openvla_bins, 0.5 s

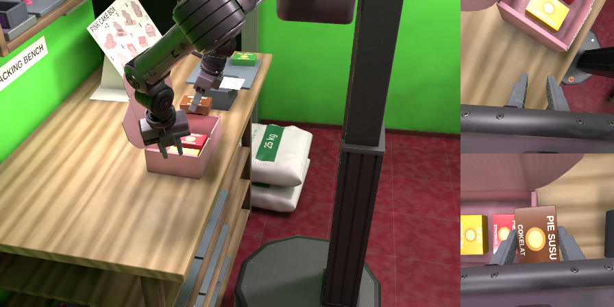R -104 -154 1559, -38 71 59, 18 -57 80, 56. L -144 -6 1292, 10 58 81, 97 -24 6, 27. Base. Camera 1710, -2 -82 -57

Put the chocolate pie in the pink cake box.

105 183 51 128 136 135 126 128 128 128 128 128 128 63 128 128 128
